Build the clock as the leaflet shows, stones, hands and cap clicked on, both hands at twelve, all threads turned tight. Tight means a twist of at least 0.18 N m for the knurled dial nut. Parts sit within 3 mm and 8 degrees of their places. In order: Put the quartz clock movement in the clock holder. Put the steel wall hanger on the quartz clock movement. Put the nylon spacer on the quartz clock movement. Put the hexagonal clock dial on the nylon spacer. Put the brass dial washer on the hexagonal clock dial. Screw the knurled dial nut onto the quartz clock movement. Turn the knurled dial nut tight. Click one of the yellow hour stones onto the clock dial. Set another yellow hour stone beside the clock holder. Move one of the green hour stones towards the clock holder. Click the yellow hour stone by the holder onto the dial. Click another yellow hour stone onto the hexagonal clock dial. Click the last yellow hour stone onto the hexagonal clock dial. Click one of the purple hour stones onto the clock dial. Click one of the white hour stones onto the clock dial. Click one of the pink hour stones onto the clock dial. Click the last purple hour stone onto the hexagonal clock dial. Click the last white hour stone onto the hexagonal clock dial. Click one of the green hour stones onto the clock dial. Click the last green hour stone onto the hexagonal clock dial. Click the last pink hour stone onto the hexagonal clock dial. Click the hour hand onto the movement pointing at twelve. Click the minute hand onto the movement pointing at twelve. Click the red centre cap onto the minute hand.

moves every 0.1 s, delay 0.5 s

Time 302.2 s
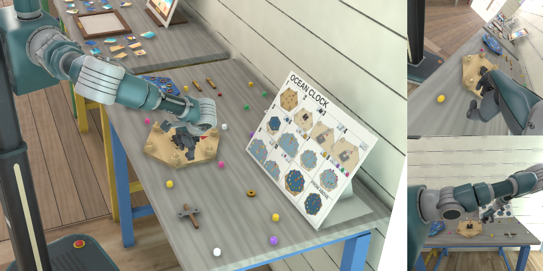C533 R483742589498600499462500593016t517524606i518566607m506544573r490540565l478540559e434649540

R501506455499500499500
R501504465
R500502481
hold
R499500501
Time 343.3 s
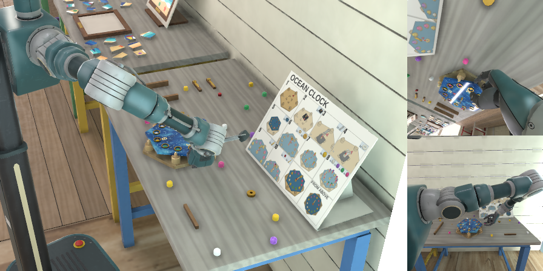C533 R493738605472514595504599487004t519549621i521594625m505540564r488593622l478538554e442654543

R500497502497485486500
R500497502498485486500
R500497502498485486500
R500498502497485486500
R500498502497485486500
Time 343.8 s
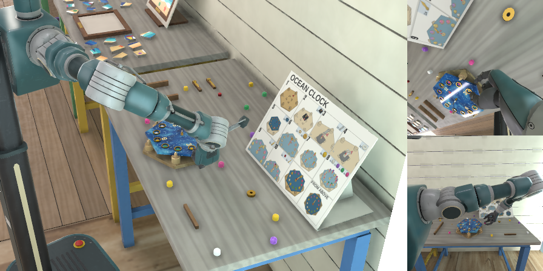C533 R494737605455525586529595487004t519549621i521594625m505540564r488593622l478538554e442655542

R499497502497485486500
R499497502498485486500
R499497502498485485500
R499497502497485485500
R499497502497485486500
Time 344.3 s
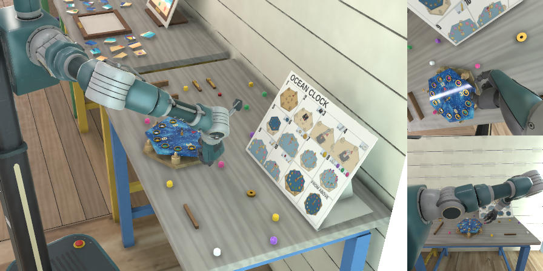C533 R494737605443541571554584495004t519549621i521594625m505540564r488593622l478538554e441655542

R499497502497485486500
R499498502498485486500
R498497502498485486500
R498497502498485486500
R498497502497485486500
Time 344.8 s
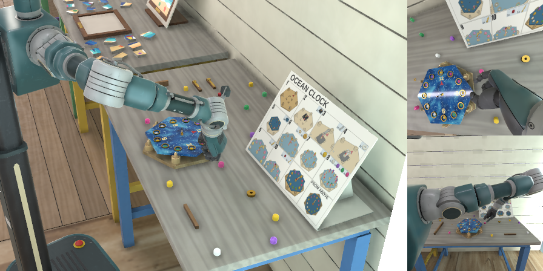C533 R494737605439559553573568508004t519549621i521594625m505540564r488593622l478538554e440653542

R498498502497485486500
R497498502498485486500
R497498502498485486500
R497498502497485486500
R497497502497486486500
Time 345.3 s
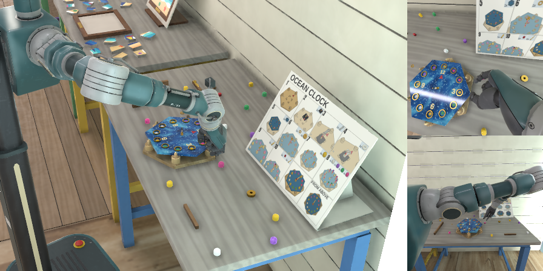C533 R494736605444575535583550527004t519549621i521594625m505540564r488593622l478538554e438651541

R498497502498486486500
R498498502498485486500
R497499502498485486500
R497498501497485485500
R496498501497485485500
